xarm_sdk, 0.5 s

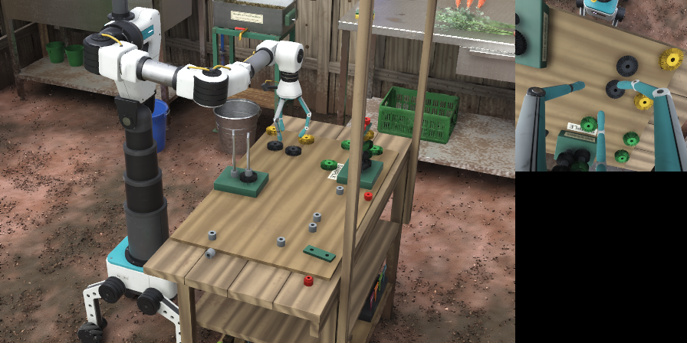R 523 130 110, -1 -1 -100, 24 97 -1, 73, tips 0 -43 199, 37 22 200, -37 22 199. Base. Camera 1331 -1991 1290, -34 79 -51, 92 40 0
arm.set_servo_cartesian([522.9, 130.2, 110.2, -179.3, -0.2, 165.9])
arm.set_gripper_position(357)
arm.move_thumb(0.0, -43.2, 199.0)
arm.move_index(37.3, 21.5, 199.6)
arm.move_middle(-37.3, 21.7, 199.3)
base.move(0.0, 0.0, 0.0)

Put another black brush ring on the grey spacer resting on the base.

arm.set_servo_cartesian([531.9, 172.5, 57.6, -179.6, 0.0, 162.7])
arm.move_index(36.9, 21.9, 199.7)
arm.move_middle(-37.1, 21.1, 199.4)
base.move(-0.1, 0.1, 0.0)
